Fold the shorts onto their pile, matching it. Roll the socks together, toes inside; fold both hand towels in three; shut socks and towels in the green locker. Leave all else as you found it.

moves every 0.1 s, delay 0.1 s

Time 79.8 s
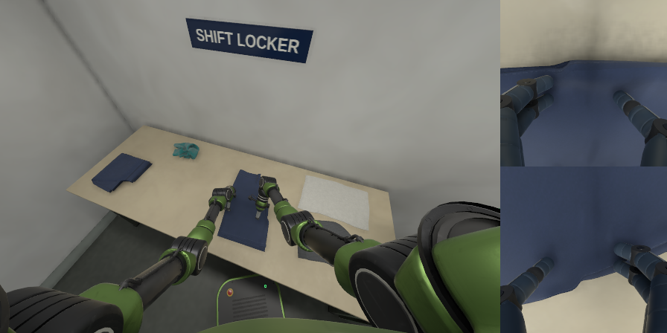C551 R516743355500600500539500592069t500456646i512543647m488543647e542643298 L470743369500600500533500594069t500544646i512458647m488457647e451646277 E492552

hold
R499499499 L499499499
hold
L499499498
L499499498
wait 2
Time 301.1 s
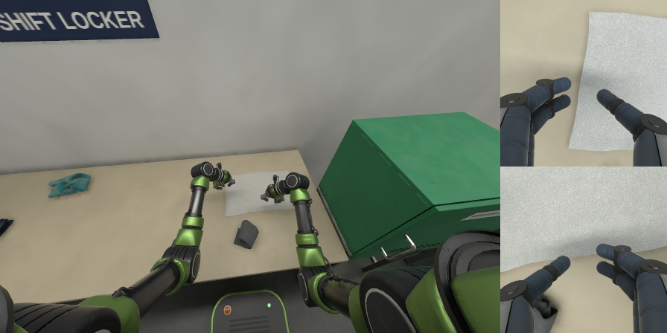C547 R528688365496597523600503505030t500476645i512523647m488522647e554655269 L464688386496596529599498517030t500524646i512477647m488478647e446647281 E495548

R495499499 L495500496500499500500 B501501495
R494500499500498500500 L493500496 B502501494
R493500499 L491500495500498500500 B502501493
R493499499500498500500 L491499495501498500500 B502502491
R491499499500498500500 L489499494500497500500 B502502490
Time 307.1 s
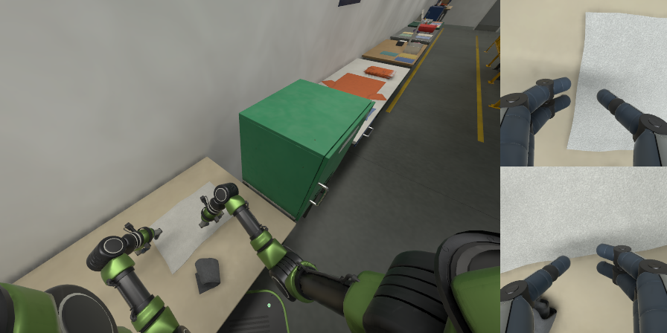C547 R455688336482597515573503569030t500476645i512523647m488522647e533651276 L393688311478596520564498577030t500524646i512477647m488478647e455656230 E495548

hold
E512499
E539498
E573496
E600494
E609493
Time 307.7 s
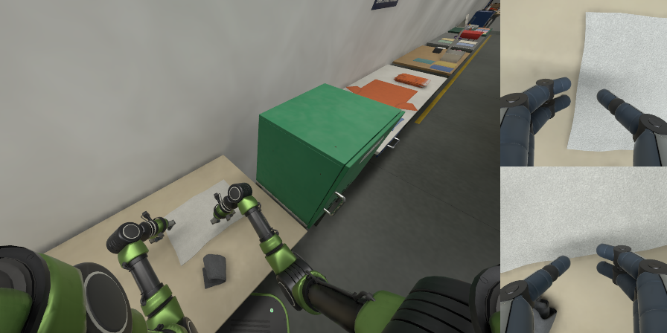C547 R480688344486597518586503550030t500476645i512523647m488522647e542651267 L413688333484596525580498560030t500524646i512477647m488478647e456657240 E508547

E596494
E565496
hold
hold
hold
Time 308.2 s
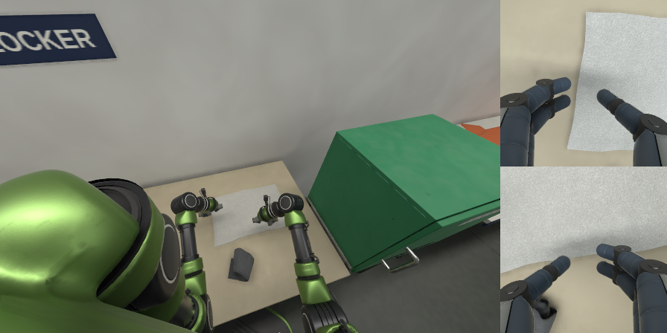C545 R518689344493597522598503518030t500476645i512523647m488522647e551651251 L453688357493596529595498530030t500524646i512477647m488478647e461657255 E528546

hold
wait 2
R487501495499499499500 L500503508497500499500
R473503492498498499500 L499506518495500499500
R462504489497497498500 L498509526493500498500
R458505489496497498500 L498511529492500498500
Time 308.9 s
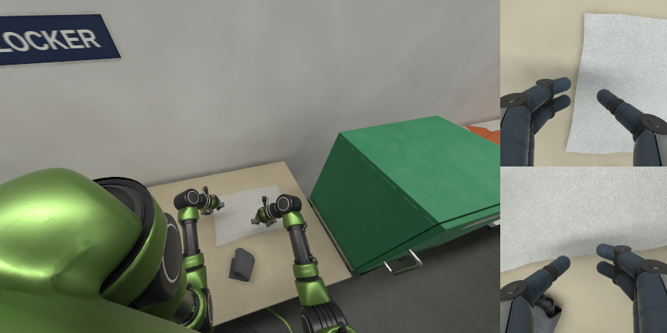C545 R512690342494598520598502520030t500476645i512523647m488522647e549651251 L453690362494597524596499529030t500524646i512477647m488478647e459658262 E528546

R458505489496497498500 L498511529492501498500
R458504488496497499500 L498511529492501498500
R459504488497497499500 L498510528492501498500
R459504488497497499500 L498510527492500498500
R459505488496497499500 L498510528492500498500
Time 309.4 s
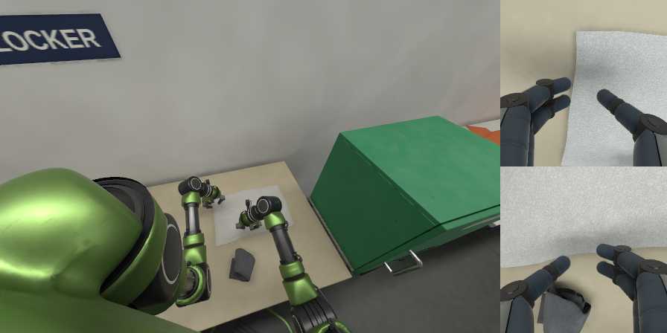C545 R495692338496599514597501524030t500476645i512523647m488522647e543649253 L452695373497599512596499529030t500524646i512477647m488478647e455657279 E528546

R459505488496497499500 L498510528492500498500
R461505489496496499500 L499510526492501498500
R464506489497497498500 L499510523492501498500
R470506492497498499500 L499508517
R476508493498499499500 L499507511
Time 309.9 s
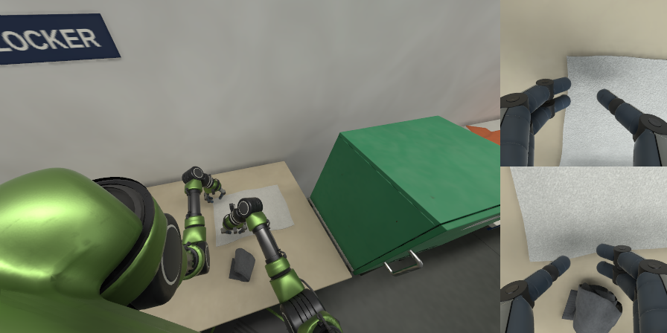C545 R479695333498600509596499528030t500476645i512523647m488522647e536647256 L451700384500600501596500528030t500524646i512477647m488478647e452654294 E528546

R482509495498499500500 L500506505
R486510495498500500500 L501506501
R487510495498500500500 L501506499
R488510496498500500500 L500505499
R488510497498500500500 L500505499
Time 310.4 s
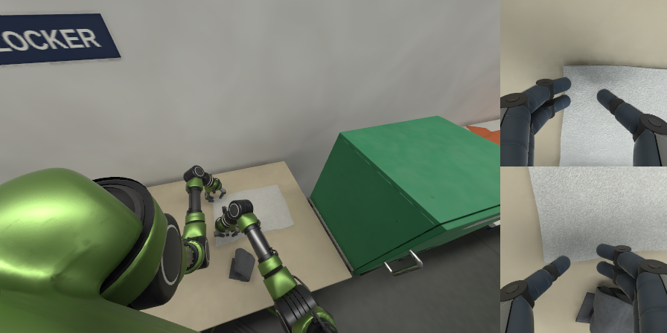C545 R473699332499600505596500528030t500476645i512523647m488522647e533645258 L451703385500600500596500528030t500524646i512477647m488478647e452653296 E528546

R489511497498500500500 L500505499
R488511497498500500500 L500506499
R489511497 L501506498
R488510497498500499500 L500505498
R489511496 L501505499
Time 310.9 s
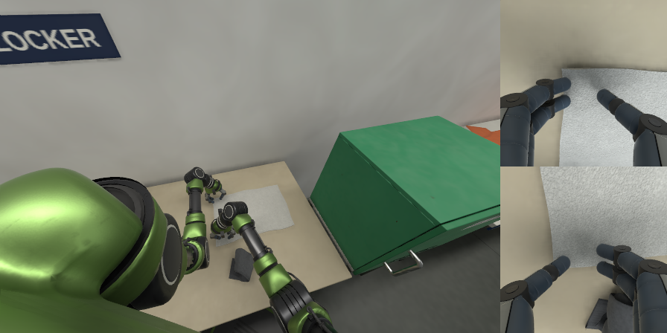C545 R468704331499600502596500528030t500476645i512523647m488522647e530643260 L451706385500600500596500528030t500524646i512477647m488478647e452653295 E528546

R488510496498500499500 L500505499
R489510497 L500505499
R492506497499500500500 L500503499
R497503498
hold
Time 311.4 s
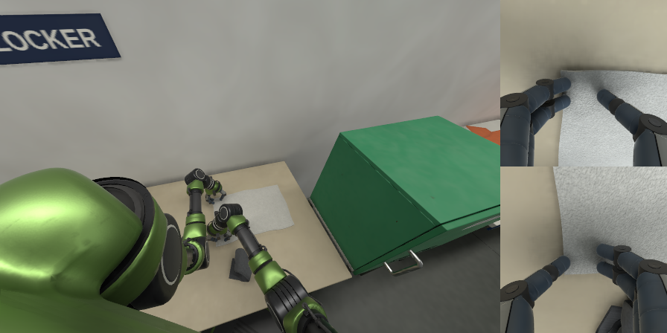C545 R464708330500600500596500528030t500476645i512523647m488522647e527640262 L451708385500600500596500528030t500524646i512477647m488478647e452653295 E528546

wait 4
R501499499 L501498498
hold
hold
L501499499
hold
hold
hold
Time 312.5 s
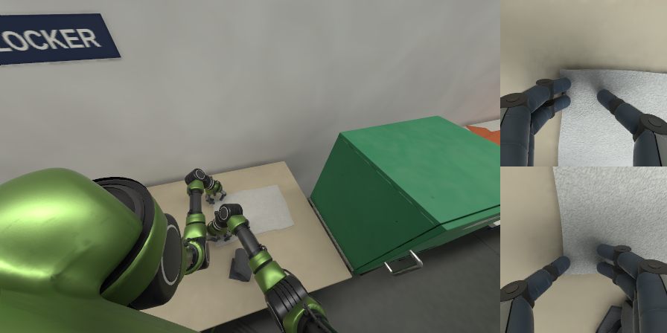C545 R464708330500600500596500528030t500476645i512523647m488522647e527640262 L451708385500600500596500528030t500524646i512477647m488478647e452653295 E528546

R500501499 L500500499
R500502499 L500501499
R501503499
R501504498
R501504498 L501500498
R500504498
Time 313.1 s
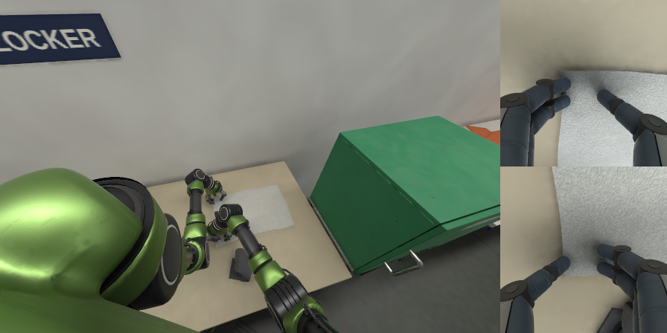C545 R464709330500600500596500528029t500476645i512523647m488522647e527640262 L451708385500600500596500528030t500524646i512477647m488478647e452653295 E528546

Rm500501500 L501501498
L500501499
hold
hold
L500501499m500499500
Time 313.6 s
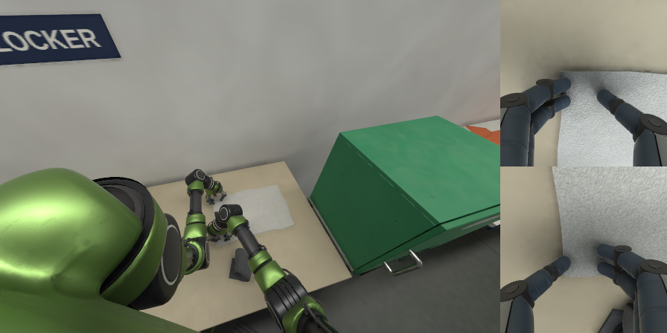C545 R464709330500600500596500528029t500476645i512523647m488523646e526640263 L451709386500600500596500528029t500524645i512477646m488478647e452653296 E528546

R501502499
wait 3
Rt500499501 Li500499500m500498500
Rt500502500i500498500m500499500 L500501499t500497500i500501500m500502500
Rt500508498i500494499m500494499 Lt500491498i500506499m500506499
R501503498t500514495i500489497m500490497 Lt500486495i500510497m500511497
Rt500514495i500489497m500489497 L500501499t500487495i500511497m500511497
Rt500510497i500491498m500491498 L501501499t500490496i500509497m500509497
Ri500494499m500494499 Lt500495499i500506499m500505499
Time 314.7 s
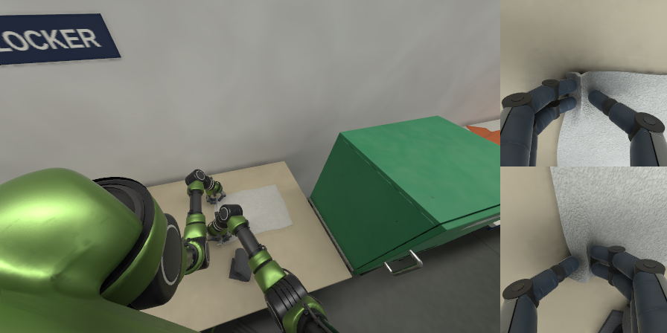C545 R464710330500600500596500528006t500490641i512513644m488513644e527640263 L451709385500600500596500528006t500510641i512487644m488488644e452653295 E528546

Rt500501501i500497500m500498501 L501500499t500499501i500502500m500502500
R500501498t500498502i500499501m500500501 L500500499t500502502i500499501m500500501
R500502499t500497502i500501501m500501501 L500501499t500503503i500498502m500499502
Rt500497502i500501501m500502501 Lt500504502m500498502
Rt500497502i500502501m500503502 Lt500503502i500498502
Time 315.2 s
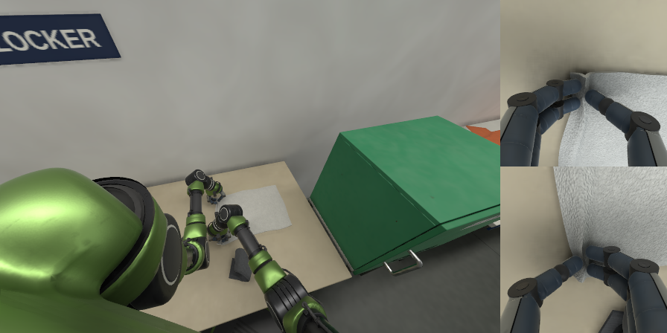C545 R464710330500600500596500528004t500490643i512511644m488510644e526640263 L451709386500600501596500528005t500511643i512489645m488490645e452653296 E528546

Rt500496502
Ri500502502 Lt500502501i500498501
R501503498t500496502i500503502m500503502 L500502499t500503501i500497501m500497501
Rt500499501i500502501m500502501 Lt500501501i500498501m500498501
Rt500504499i500498500m500498500 Lt500497499i500502500m500501500
Rt500508496i500495498m500495498 Lt500493498i500505499m500505499
R501503498t500507497 L500501499t500492497i500506498m500506498
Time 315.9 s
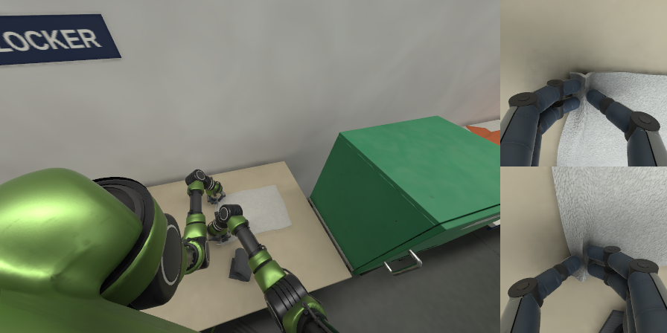C545 R464709330500600500596500528002t500491643i512510645m488510644e526640263 L451709386500600501596500528002t500510643i512490645m488490645e452653296 E528546

Rt500508497i500493498m500494498 Lt500491497i500507498m500507498
Rt500508497m500494498 Lt500491496i500507498m500507498
Lt500491496m500508498
Rt500508496m500493498 Li500508497m500508497
Ri500493497 L501502499t500490496
R501503498
hold
Ri500494498 L500501499m500508497
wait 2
R503497499500500502500 L503496499500500502500
R506492499501500504500 L506490500501500504500
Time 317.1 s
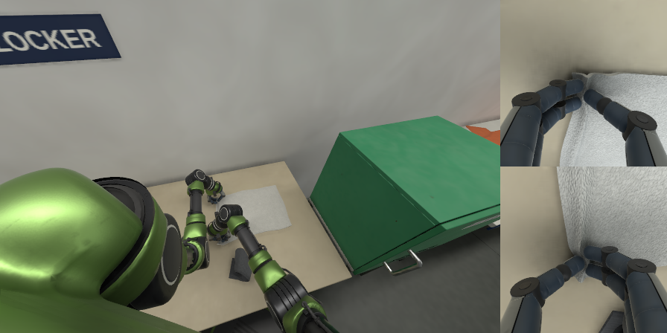C545 R464710330500600500596500528000t500492642i512509644m488508644e527640263 L451709386500600500596500528000t500509643i512491645m488491645e452653296 E528546

R509486500502500506500 L509485501501500506500
R510483500502500506500i500494498 L509482501502500506500
R510482500502500506500 L510481501502500506500
R509482500502500506500t500509497 L509482500502500506500
R510483501502500506500 L510483501501500506500
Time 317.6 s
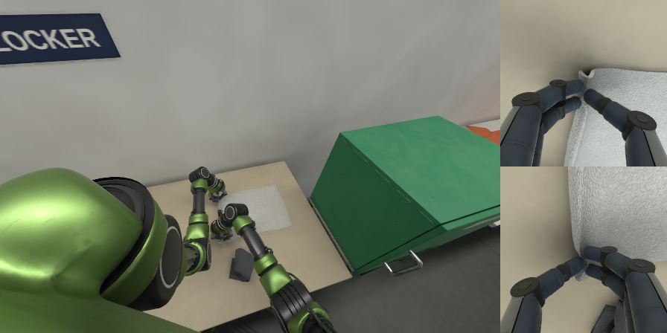C545 R467704331492600503596507528000t500492642i512508644m488508644e532644259 L454703386492600502596507528000t500508643i512491645m488491645e454654295 E528546

R511484501502500507500i500494498 L511484502501500507500
R514486502501501508500i500493497m500492497 L514486503501500508500
R517488503501501510500t500509495i500492497 L517487504501500510500
R520489504501501511500 L520489504501501511500
R521491504501501512500 L522490504501501512500
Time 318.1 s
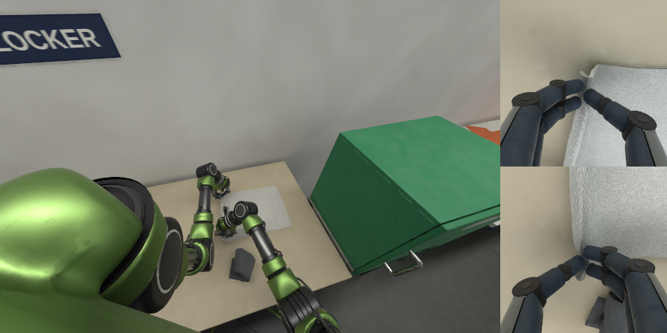C545 R472698332481598505595517528000t500493643i512508645m488508645e538647256 L459698388481598503594517528000t500508643i512491645m488491645e458653296 E528546

R522491504502501512500 L522490504501501512500
R522492504502501513500 L522491504501501512500
R522492504501501513500 L522491505501501512500
R522492504501502512500 L522492505501501512500
R522493504501502512500 L522492505501501512500
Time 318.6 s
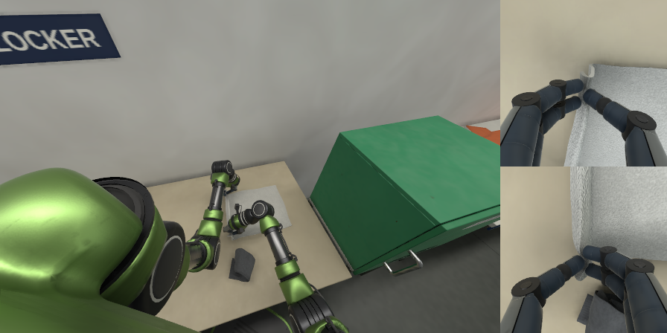C545 R480694335464593507590533527000t500493643i512508645m488508644e544650253 L468694390464593505590533527000t500508643i512491645m488491645e462652299 E528546

R522495504501501512500 L522494505501501512500
R522498504500501512500 L522498504500501511500
R521501504499500511500 L522501504499501511500
R521505504498500510500 L521504504498500510500
R521507505498500510500 L521507505498500510500
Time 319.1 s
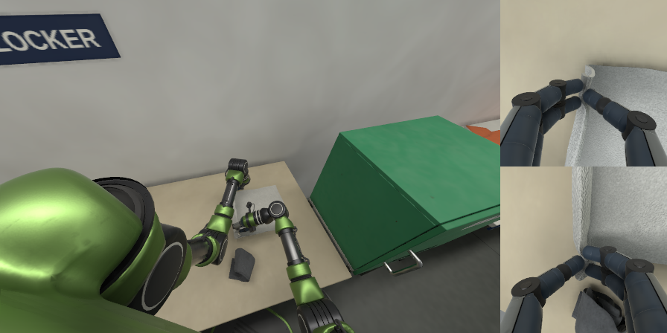C545 R489693337449586508584548525000t500492643i512508645m488508644e549650252 L476693392449586505584548525000t500508643i512491645m488491645e468650303 E528546

R521509505498500510500 L521508505498500509500
R521509505498500510500 L521509505498500510500
R521509504498500509500 L521508504498500510500
R521509504498500509500 L520508504498500510500i500509497
R520509504498500509500 L520508504498500509500
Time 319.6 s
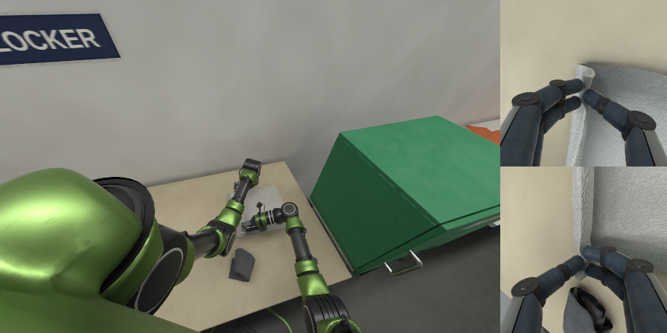C545 R497697339437578505576560523000t500492643i512507645m488508644e553649256 L484697395437578501576561524000t500508643i512491645m488491646e475646310 E528546

R519509504497500509500 L519509504498500509500m500510496
R518510503498500508500 L518510504498500508500
R516510503498500507500 L516510503498500506500
R515512502499500505500 L515510503499501505500t500490496
R514511503499500505500 L514510503499500504500i500509496
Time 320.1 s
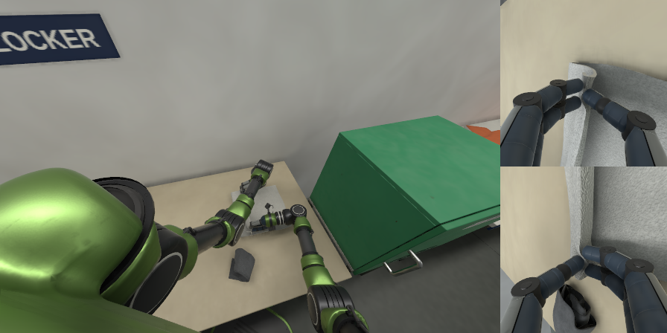C545 R504701341428570502568570521000t500492643i512507645m488507644e556646262 L491701397429570499568570522000t500508643i512491646m488491646e482640316 E528546

R513512502499500504500 L513511503499500504500
R512510502499500504500 L512511502499500504500
R509507501499500503500 L509508501
Rm500493498
hold
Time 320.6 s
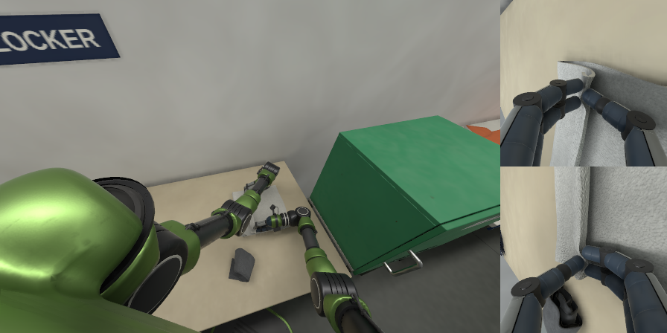C545 R509706343424565502564574520000t500492643i512507645m488507644e558641269 L496705398425566498564574520000t500507643i512491646m488490646e487635321 E528546

L500498499
hold
hold
hold
R501499499501500497500t500509496i500495498m500495498 L501498499501500498500
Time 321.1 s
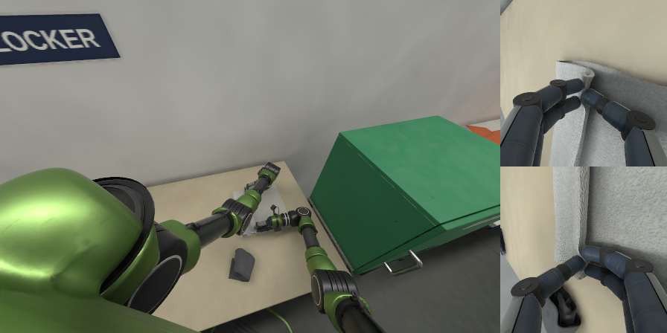C545 R509706343424565501564574520000t500492643i512507645m488507645e558641269 L496705398425566498564574520000t500507643i512491646m488490646e487635321 E528546

R501498498502500494500t500507497i500496498m500496498 L501498499502500495500t500494497i500506497m500507497
R501497498502500492500t500504499i500499500m500498500 L501497499502500492500t500502500i500500499m500501499
R501496498502500491500t500497501i500504501m500504501 L501497499503501491500t500508502i500494501m500495501
R501497499502500491500t500491502i500509502m500509502 L501497499503501491500t500511502i500492501m500492501
R502497500503500491500m500508502 L501497499503501492500t500510502
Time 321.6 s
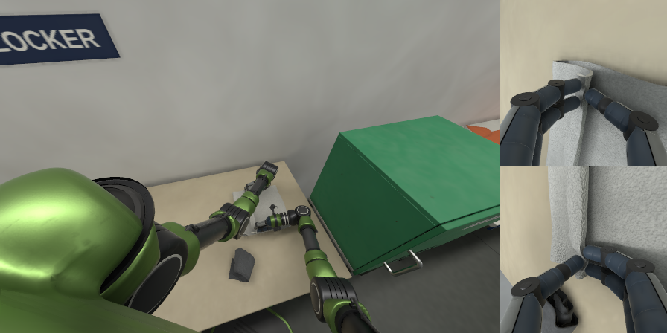C545 R510705343431573503571566522005t500489644i512511646m488511646e557644264 L497705398432573501571566522011t500514645i512486646m488487646e484639318 E528546

R502497500503500491500t500490501i500509501m500510501 L502497499502500492500t500508501i500493500m500493500
R503497500503501491500t500495500i500504500m500504500 L502498500502500491500t500504500i500496500
R504498500502500489500t500496500i500504500m500504500 L503498500502500489500i500497500
R504499499502500486500t500497500i500503500m500503500 L503499500502499486500t500501500i500498500m500498500
R504499500502499484500 L504499500502499484500
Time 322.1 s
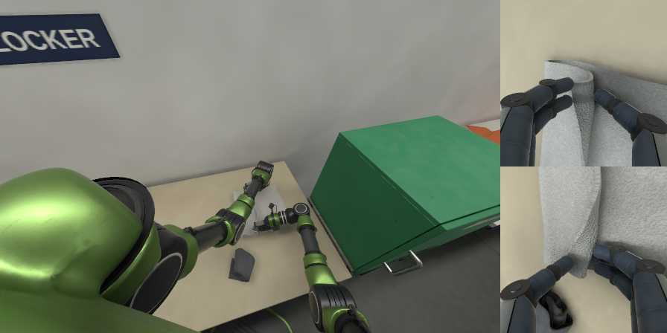C545 R511705343443582506580554524023t500479645i512520647m488520647e556647260 L498705399443582503580555524025t500522645i512480647m488480646e480642314 E528546

R505499500502499483500t500498500i500502500m500502500 L505500500502499483500t500501500i500498500m500498500
R506500501502499483500 L505500500502499483500i500499500m500499500
R506501501501499483500t500499500i500502500m500501500 L506500500502499483500t500501500i500499500m500499500
R505501501501499483500i500501500m500501500 L505500501502499483500t500501500
R505500501501499483500t500499500i500501500m500501500 L505501501502499483500t500502500i500499500m500499500
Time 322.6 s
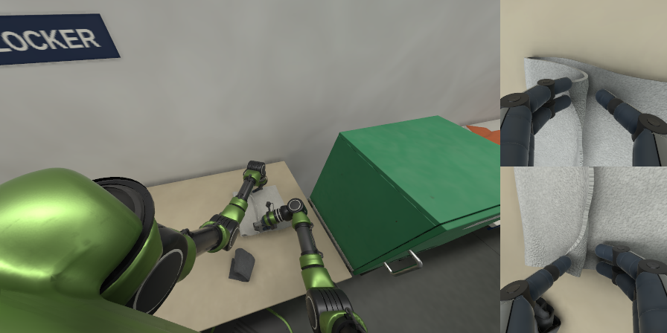C545 R514706344464593507591533526028t500477645i512522647m488522647e554647259 L501705399464593505591533527027t500523645i512478647m488478646e474645311 E528546

R506500501502499483500i500501500m500501500 L506501501502499483500t500501500i500499500m500499500
R507500500502499483500 L507501500502499484500
R510500501501499487500 L509500501502499487500
R512500501500499490500 L511500502501500491500
R514500503500500494500 L514500502500500493500
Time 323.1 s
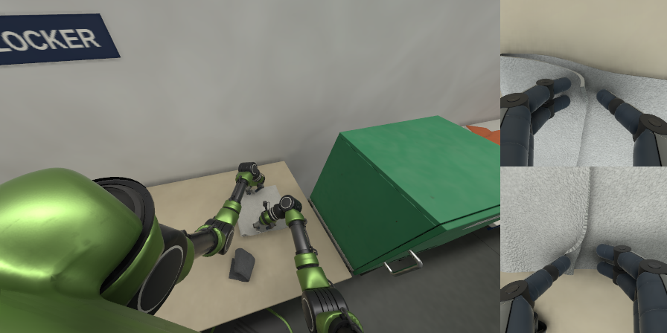C545 R518706345485598509595512528029t500476645i512523647m488523647e552647259 L505706401485599507595513528029t500524645i512477647m488477647e471647309 E528546

R515500503500500495500 L515500503500500495500
R516500503500500495500 L516499503500500495500
R516499503500500495500 L516498503500500495500
R515499502500500495500 L516498502500500495500
R515499503500500495500 L516499502500500495500
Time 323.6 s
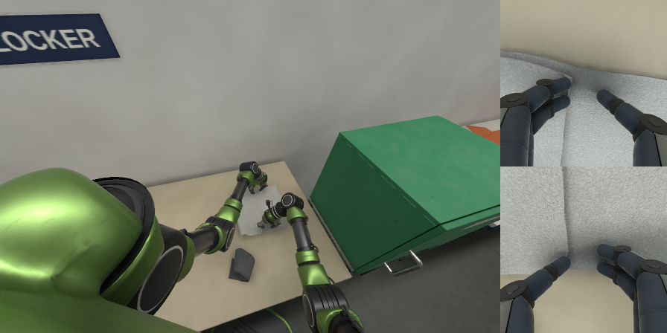C545 R524706347492599508596505528029t500476645i512523647m488523647e552646261 L511706402492599506596506528029t500524645i512477647m488477647e472646311 E528546

R516498503500500495500 L516498503501500495500
R518495504500500495500 L517495503501500495500
R520491504501500496500 L519491504
R522486505 L521486505502500498500
R524483506502500500500 L522482505503500500500
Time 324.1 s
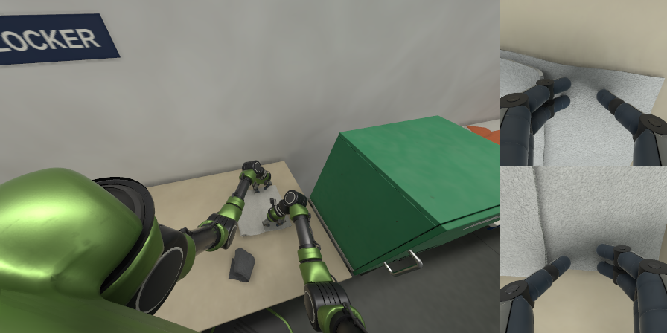C545 R532704349498600509596499528029t500476645i512523647m488523647e554646262 L519704404498600508596500528029t500524645i512477647m488477647e474644313 E528546

R526480506502500501500 L523480505
R527478506503500501500 L524477505503500501500
R527477506 L524477506503500501500
R526478507503500500500 L524477505503500501500
R524479507 L523478505503500500500
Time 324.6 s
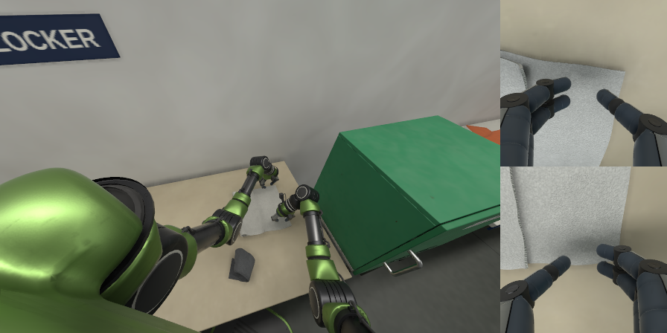C545 R542696352497599512596500528029t500476645i512523647m488523647e557645264 L528696407496599512596500528029t500524645i512477647m488477647e479641316 E528546

R518485504 L516484503
L509491501
L503496500501500500500
hold
hold
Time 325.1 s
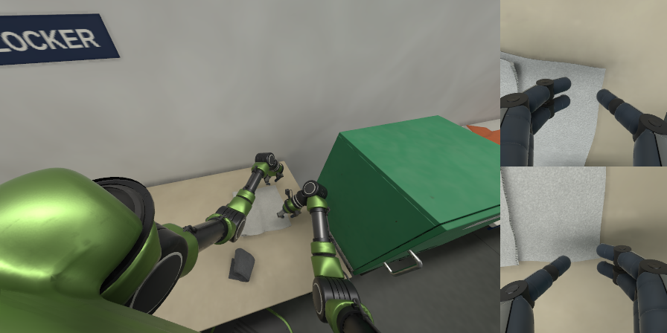C545 R547692353497599513596499528029t500476645i512523647m488523647e559644265 L533692408496599514596500528029t500524645i512477647m488477647e481640317 E528546

hold
R500509500497500499500 L503510500496501499500
R501520501493501499500 L506521501492501498500
R501527501490501498500 L508528502489501498500
R501528501489502498500 L507528502489501498500
R501525500492501498500 L505525501492501498500
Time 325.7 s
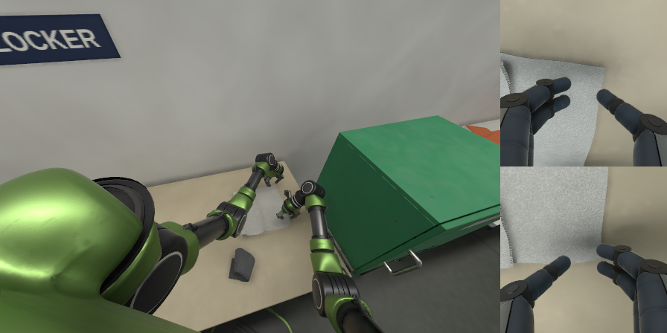C545 R547698354499600505596500527029t500476645i512523647m488523647e559641270 L535698409498600505596501527029t500524645i512477647m488477647e483634324 E528546

R501521499 L503521499
R501517498 L501517498
R500514498 L500514498
R500509498 L500509498
hold
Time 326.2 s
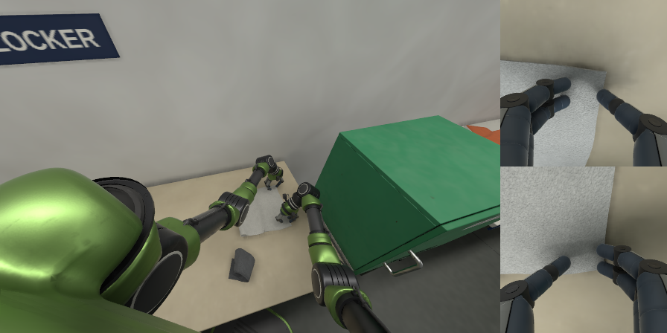C545 R547707354500600500596500527029t500476645i512523647m488523647e559639273 L536707409500600500596501527029t500524645i512477647m488477647e485631327 E528546

hold
R500500499
hold
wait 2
R500501499 L500500499
R500502499 L500501499
